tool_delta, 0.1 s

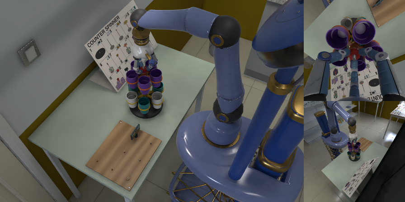R -58 890 864, 0 100 0, -100 0 8, 23, tips 0 -20 145, 17 10 146, -16 10 146. Base. Camera 1156, -2 79 61, 100 2 0

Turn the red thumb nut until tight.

R500500499500501557485t500516492i478489487m519488488 B500500500
